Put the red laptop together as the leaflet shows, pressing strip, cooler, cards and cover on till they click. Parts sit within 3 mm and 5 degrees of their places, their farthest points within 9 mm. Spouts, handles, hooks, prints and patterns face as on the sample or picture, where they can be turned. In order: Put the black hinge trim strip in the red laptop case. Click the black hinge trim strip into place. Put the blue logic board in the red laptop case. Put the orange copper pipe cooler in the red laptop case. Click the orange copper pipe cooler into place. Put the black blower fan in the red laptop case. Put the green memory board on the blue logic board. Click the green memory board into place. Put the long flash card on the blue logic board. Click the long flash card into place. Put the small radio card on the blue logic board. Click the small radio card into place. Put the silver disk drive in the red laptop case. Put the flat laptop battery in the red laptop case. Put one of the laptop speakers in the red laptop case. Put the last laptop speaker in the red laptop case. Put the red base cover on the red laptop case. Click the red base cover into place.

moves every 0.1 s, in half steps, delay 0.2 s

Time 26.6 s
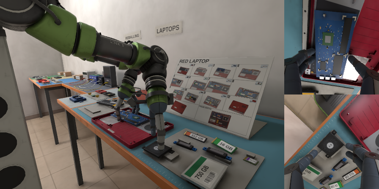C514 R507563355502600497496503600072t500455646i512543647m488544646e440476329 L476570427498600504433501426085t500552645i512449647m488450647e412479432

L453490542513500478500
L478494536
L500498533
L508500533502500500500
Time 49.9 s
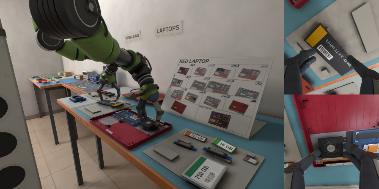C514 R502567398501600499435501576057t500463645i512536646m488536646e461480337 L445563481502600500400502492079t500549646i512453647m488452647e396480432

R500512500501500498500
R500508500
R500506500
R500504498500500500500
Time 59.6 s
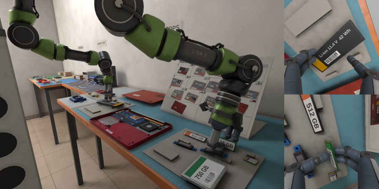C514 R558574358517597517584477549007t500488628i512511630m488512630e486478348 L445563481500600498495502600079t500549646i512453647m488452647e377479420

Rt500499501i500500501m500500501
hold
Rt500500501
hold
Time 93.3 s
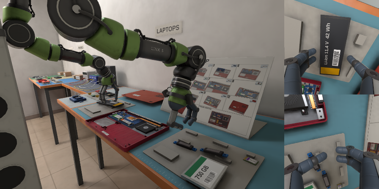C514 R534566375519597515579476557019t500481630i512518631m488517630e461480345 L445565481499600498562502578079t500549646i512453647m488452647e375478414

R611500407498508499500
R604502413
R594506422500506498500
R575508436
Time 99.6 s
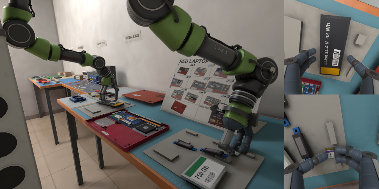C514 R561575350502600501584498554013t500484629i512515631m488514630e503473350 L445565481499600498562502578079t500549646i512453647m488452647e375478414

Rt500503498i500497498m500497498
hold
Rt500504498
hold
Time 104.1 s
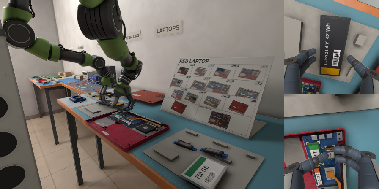C514 R471571436499600502576499565012t500484629i512514631m488514631e470477370 L445565481499600498562502578079t500549646i512453647m488452647e375478414

R501502496491500498500
R500506498
R500510498
R500510498
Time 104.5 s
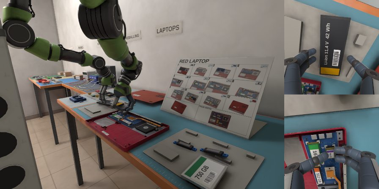C514 R471571436500600500576501565012t500484629i512514631m488514631e470477371 L445565481499600498562502578079t500549646i512453647m488452647e375478414

R499508496
R500506498
R500506498
hold
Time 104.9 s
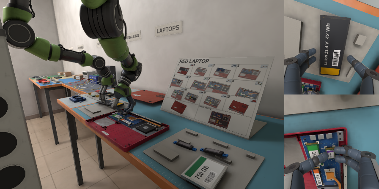C514 R471573436500600498576501565012t500484629i512514631m488514631e470476373 L445565481499600498562502578079t500549646i512453647m488452647e375478414

hold
hold
Rt500502499i500499499m500498499
Rt500500499i500500501m500500501
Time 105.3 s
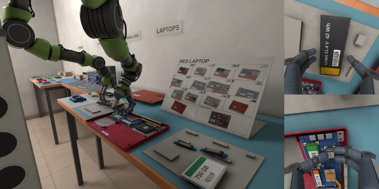C514 R471573436500600499576501565012t500484629i512513631m488514631e470476374 L445565481499600498562502578079t500549646i512453647m488452647e375478414

Rt500498500i500502500m500502500
Rt500498500
hold
Rt500500501m500502500
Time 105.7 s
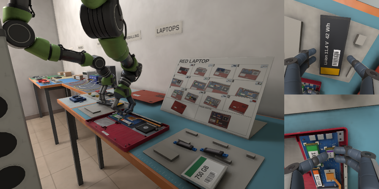C514 R471574436500600499576501565013t500483628i512514630m488514631e470476374 L445565481499600498562502578079t500549646i512453647m488452647e375478414

R500498498t500501500i500503501
R500494498m500502501
R500488498
R500482498i500502501
R500482498t500499500i500501500m500501500
R499486496
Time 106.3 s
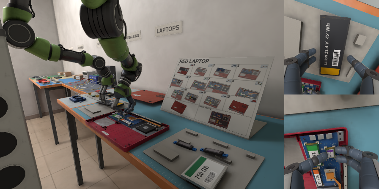C514 R471572436500600499576501565016t500483629i512516631m488516631e470477373 L445565481499600498562502578079t500549646i512453647m488452647e375478414

Rt500499501
hold
hold
R508500506508500492500t500496500i500504500m500504500
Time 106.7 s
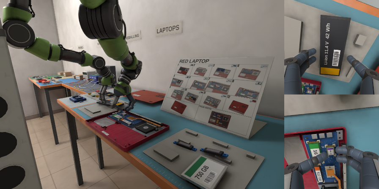C514 R471570436500600499576501565017t500482629i512517631m488517631e470477372 L445565481499600498562502578079t500549646i512453647m488452647e375478414

R515500513518500481500t500489500i500511500m500511500
R521500518524500473500
R521498518526500471500
R515504511520498481500
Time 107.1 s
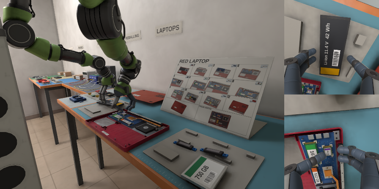C514 R473571437506600504576493565030t500476630i512523631m488523631e469477370 L445565481499600498562502578079t500549646i512453647m488452647e375478414

R507512504
R502518500503500497500
R501522498
R501526496t500498501
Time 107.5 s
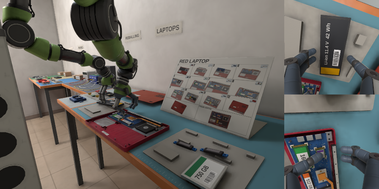C514 R476571440516598515574478564039t500472629i512528631m488528631e468479365 L445565481499600498562502578079t500549646i512453647m488452647e375478414

R503532497t500496503
R503534497
R505536497501500498500t500492507
R505534497t500489509
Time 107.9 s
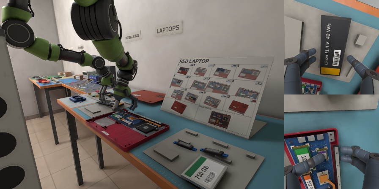C514 R475573439516598514574479564034t500477624i512528631m488528631e468478366 L445565481499600498562502578079t500549646i512453647m488452647e375477414

Rt500486511
Rt500483512
Rt500480513
Rt500478514
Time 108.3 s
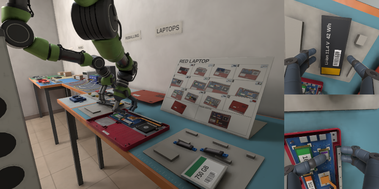C514 R475574439516598514574479564031t500480622i512528631m488528631e468478367 L444565481499600498562502578079t500549646i512453647m488452647e375477414

Rt500477514
R505524497t500477513
R506512499t500477512
R504486499497500503500t500477512
R504456499487500513500t500478510
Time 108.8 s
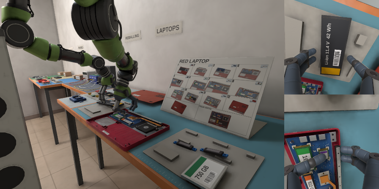C514 R475573440515598514574479564033t500478625i512528631m488528631e468478366 L445565481499600498562502578079t500549646i512453647m488452647e375478414

R501446498484500518500t500480507
R500456500489500513500t500494501
Rt500510496
Rt500514495
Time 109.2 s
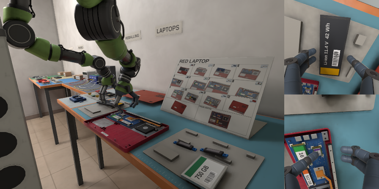C514 R476567440508599507575489565055t500456636i512528631m488528631e469478368 L445565481499600498562502578079t500549646i512453647m488452647e375478414

Rt500511495
Rt500506497
Rt500502499
Rt500495505i500505505m500505505
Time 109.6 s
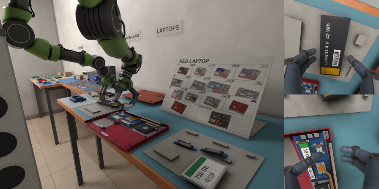C514 R476565440507600506575491565042t500468631i512528631m488528631e469478369 L445565481499600498562502578079t500549646i512453647m488452647e375478414

Rt500480514i500519514m500519514
Rt500465516i500535516m500535516
Rt500465510i500538509m500538509
Ri500526502m500526502
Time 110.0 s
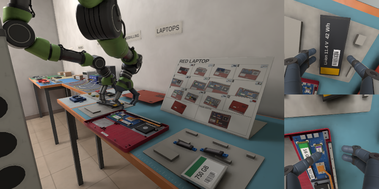C514 R476565440507600506575491565054t500463636i512535637m488535637e469478369 L445565481499600498562502578079t500549646i512453647m488452647e375478414

Rt500487499i500513499m500513499
hold
Ri500501500m500501500
R501498496t500504500i500495500m500495500
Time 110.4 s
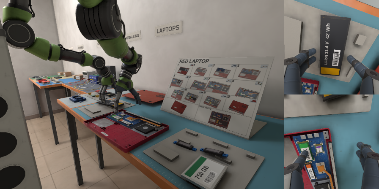C514 R476565440507600506575491565126t500427646i512574646m488574646e469478369 L445565481499600498562502578079t500549646i512453647m488452647e375478414

R503490489502496500500t500512500i500487500m500487500
R511482477504492499500i500488500m500488500
R520482456503482497500t500510500i500489500m500489500
R533488434503474497500t500511500i500488500m500489500
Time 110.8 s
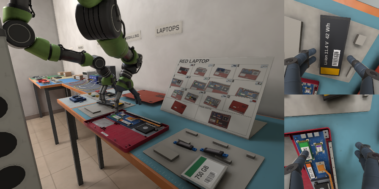C514 R476564439507600506575491566115t500433646i512565647m488565647e469478368 L445565481499600498562502578079t500549646i512453647m488452647e375478414

R545494415503464495500t500511500i500488500m500488500
R552496401503458495500t500510500i500495500m500496500
R556498392501456496500t500503500i500495500m500495500
R556498390501454496500t500503500
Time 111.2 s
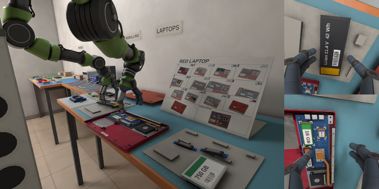C514 R482562428507599510563488577088t500446646i512551647m488552647e468480358 L445565481499600498562502578079t500549646i512453647m488452647e375478414

R556500390499454496500t500506500i500494500m500494500
R556500392497454497500t500502500i500499500m500498500
R558500391495454497500t500508500i500493500m500493500
R558500391493454498500t500499500i500501500m500501500
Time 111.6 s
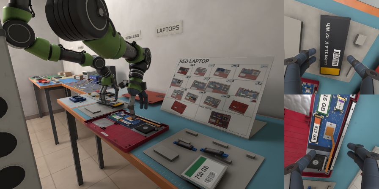C514 R492562410506599513540486591079t500452646i512547647m488548647e464481344 L445565481499600498562502578079t500549646i512453647m488452647e375478414

R556502392493454498500
R556504392493454498500m500503500
R554504392493454498500
R555502394491454498500
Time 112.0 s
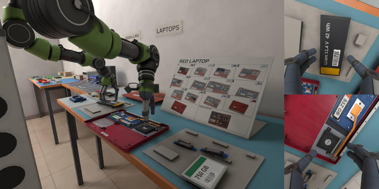C514 R503562389502599511510489599078t500452646i512547647m488547647e456479334 L445565481499600498562502578079t500549646i512453647m488452647e375478414

R555502394492454500500
R555502394492454500500
R552504393494454501500
R552502393494454499500
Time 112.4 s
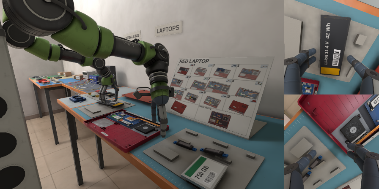C514 R511562373499600507487492599079t500451646i512548647m488548647e450478332 L445565481499600498562502578079t500549646i512453647m488452647e375478414

R552502391496454499500
R552500391496454499500
R551502389497454497500
R550504391497454497500
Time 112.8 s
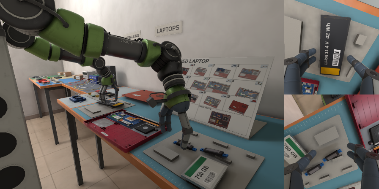C514 R520563355496600505461494592079t500451646i512548647m488548647e442477335 L445565481499600498562502578079t500549646i512453647m488452647e375478414

R546508400499458494500
R539510414499464494500
R531510433499472494500
R523508451499480494500
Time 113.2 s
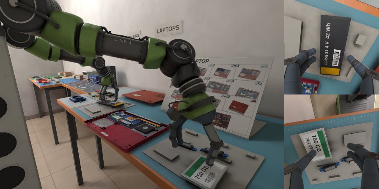C514 R528564337496600503438495579079t500451646i512548647m488548647e438477344 L445565481499600498562502578079t500549646i512453647m488452647e375478414

R514506472499488496500
hold
hold
hold
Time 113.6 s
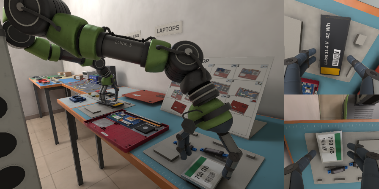C514 R531565329498600502430497571079t500451646i512548647m488548647e440477349 L445565481499600498562502578079t500549646i512453647m488452647e375478414

hold
R498510500
R499520502
R500522502
R500516500
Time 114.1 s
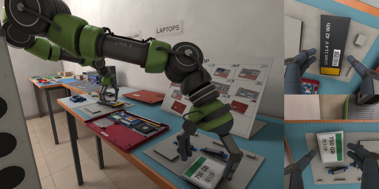C514 R532566329498600502429497571079t500451646i512548647m488548647e441477349 L445565481499600498562502578079t500549646i512453647m488452647e375478414

R500512500
R498510499
hold
hold
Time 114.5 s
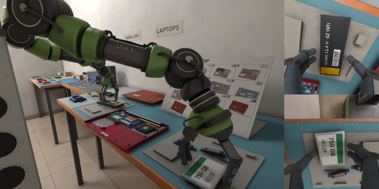C514 R532569329498600502429497571079t500451646i512548647m488548647e442478348 L445565481499600498562502578079t500549646i512453647m488452647e375478414

hold
Rt500503500i500496500m500496500
Rt500511500i500488500m500488500
hold
Rt500501500i500499500m500499500
Rt500504499i500498500m500498500
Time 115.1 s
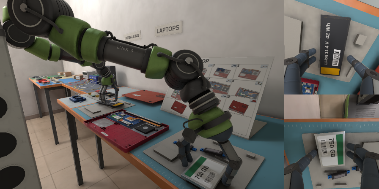C514 R532570329498600502430497571072t500455646i512544647m488544647e442478348 L445565481499600498562502578079t500549646i512453647m488452647e375478414

Rt500509498i500495499m500495499
Rt500510498i500492499m500493499
Rt500511499i500489499m500489499
R500500500t500511499
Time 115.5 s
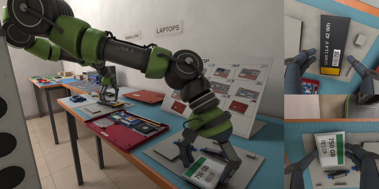C514 R532570329498600502430497571066t500458646i512541647m488541647e442478348 L445565481499600498562502578079t500549646i512453647m488452647e375478414

hold
hold
R498490500
R498482500499500502500
R497472505499502504500
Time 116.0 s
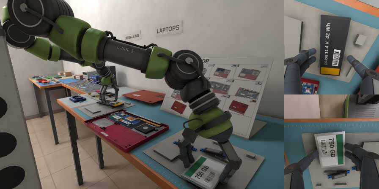C514 R532569329498600502430497571065t500459645i512541647m488541647e442478348 L445565481499600498562502578079t500549646i512453647m488452647e375478414

R492470510499506506500
R479472526498514507500
R468478545498522507500
R454484565496530507500
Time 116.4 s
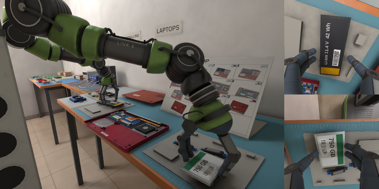C514 R531565331496600502431496572065t500459645i512540647m488541647e441478348 L445565481499600498562502578079t500549646i512453647m488452647e375478414

R443492578496538507500
R434496586496544507500
R431498587495546505500
R429498587497546503500
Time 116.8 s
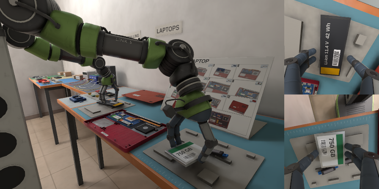C514 R521563344491600500448496586065t500459645i512540647m488541647e439477340 L445565481499600498562502578079t500549646i512453647m488452647e375478414

R427500588499546502500
R422500587502546500500
R420502587504546499500
R417500584505546497500
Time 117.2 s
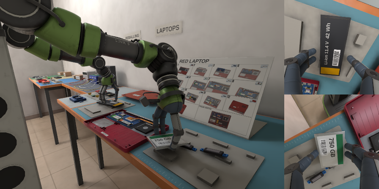C514 R511563357491600500470497595065t500459645i512540647m488541647e441476333 L445565481499600498562502578079t500549646i512453647m488452647e375478414

R417500584505546497500
R417498582507546496500
R415498582507546496500
R413498583508546498500
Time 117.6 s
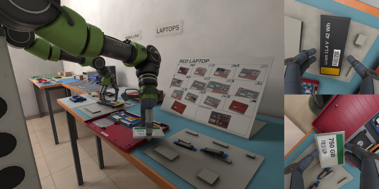C514 R496563373496600505500495600065t500459645i512540647m488541647e448477325 L445565481499600498562502578079t500549646i512453647m488452647e375478414

R409498584506548499500
R407498582504548501500
R404498581502548501500
R405500583500546502500
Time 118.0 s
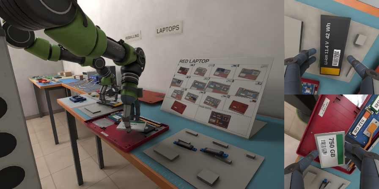C514 R483563385500600508523492597065t500459645i512540647m488541647e454477323 L445565481499600498562502578079t500549646i512453647m488452647e375478414

R405500583499546502500
R405502585497546503500
R407506582497546503500
R414512577497544503500
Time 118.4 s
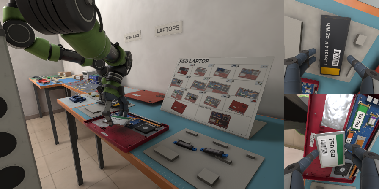C514 R467563399503600507548492587065t500459645i512540647m488541647e462479328 L445565481499600498562502578079t500549646i512453647m488452647e375478414

R423516566497538503500
R440516551497530503500
R458514537499520502500
R476510520500512502500
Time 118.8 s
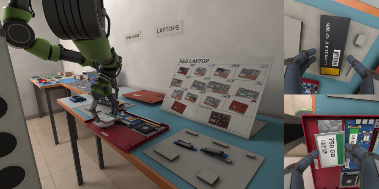C514 R454565411505600503568495573065t500459645i512540647m488541647e465480340 L445565481499600498562502578079t500549646i512453647m488452647e375478414

hold
hold
hold
R500498500
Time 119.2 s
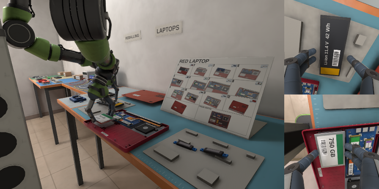C514 R449567415504600502573496568065t500459645i512540647m488541647e465481345 L445565481499600498562502578079t500549646i512453647m488452647e375478414

hold
R500504500
R500512502
R500516502
R500514500
R500510498
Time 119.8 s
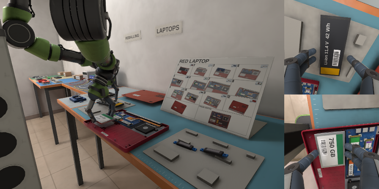C514 R450568415504600502573496568065t500459645i512540647m488541647e465481346 L445565481499600498562502578079t500549646i512453647m488452647e375478414

R500508498
R500506498
hold
hold
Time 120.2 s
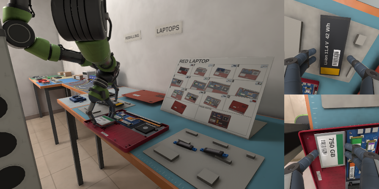C514 R450570415504600502573496568065t500459645i512540647m488541647e465481346 L445565481499600498562502578079t500549646i512453647m488452647e375478414

hold
Rt500506500i500495500m500495500
Rt500499500i500499500m500499500
Rt500499500i500502500m500501500
Rt500498500i500503500m500503500
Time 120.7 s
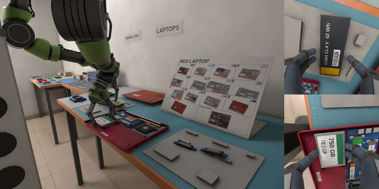C514 R450571415504600502573495568065t500458645i512541647m488541647e465481347 L445565481499600498562502578079t500549646i512453647m488452647e375478414

Rt500498500i500503500m500503500
hold
R498498499
R498494499
R500486498499500502500
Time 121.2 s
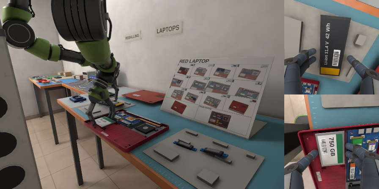C514 R450571415504600502573495568070t500456645i512543647m488543647e465481347 L445565481499600498562502578079t500549646i512453647m488452647e375478414

R500476500497500505500
R500474500497500505500
R500482500
hold
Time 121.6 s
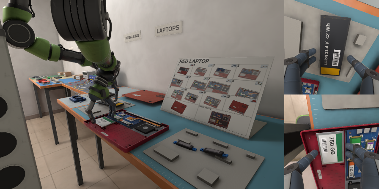C514 R450567415502600501573498568070t500456645i512543647m488543647e465481346 L445565481499600498562502578079t500549646i512453647m488452647e375478414

hold
R500498498
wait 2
Rt500495502i500505501m500505501
Rt500485503i500515502m500515502
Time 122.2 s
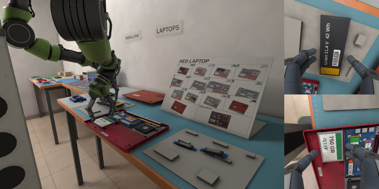C514 R450566415502600501573498568070t500456645i512543647m488543647e465481346 L445565481499600498562502578079t500549646i512453647m488452647e375478414

Rt500477501i500520501m500520501
Rt500477499i500525499m500525499
Rt500483498i500518498m500518498
Rt500491498
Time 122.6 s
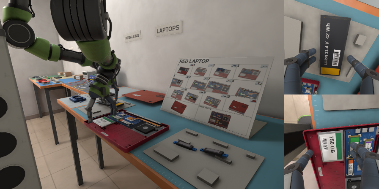C514 R450566415502600501573498568113t500434647i512564649m488564649e465481346 L445565481499600498562502578079t500549646i512453647m488452647e375478414

hold
hold
L498510499
L497518497500500502500
L497520497
